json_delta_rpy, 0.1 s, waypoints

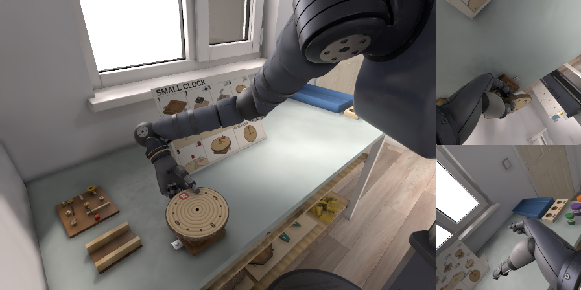R 435 -222 261, 36 88 -30, 92 -39 -3, 96, tips 15 -12 123, 21 106 124, 4 106 125, -13 107 122, -28 104 102. L 180 432 77, -83 -56 4, 4 2 100, 5, tips 15 -36 124, 23 -56 125, 6 -56 125, -10 -43 56, -22 -42 51. Base. Camera -274 444 497, 84 -13 -52, -15 -99 0

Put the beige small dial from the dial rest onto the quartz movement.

{"right": {"position": {"x": -0.5, "y": -0.6, "z": 0.0}}, "left": {"position": {"x": 0.1, "y": -0.1, "z": -8.0}, "rotation": {"roll": -0.2, "pitch": -0.1, "yaw": 0.1}, "grip": 0.00, "thumb": {"thumb_x": 2.6, "thumb_y": -17.0, "thumb_z": -6.0}, "index": {"index_x": -1.6, "index_y": 10.3, "index_z": -4.3}, "middle": {"middle_x": -0.9, "middle_y": 7.0, "middle_z": -2.5}, "ring": {"ring_x": -0.2, "ring_y": 0.6, "ring_z": 0.5}, "little": {"little_x": 0.3, "little_y": 0.0, "little_z": 0.1}}, "base": {"forward": -0.3, "left": 0.0, "turn_left": 0.0}}
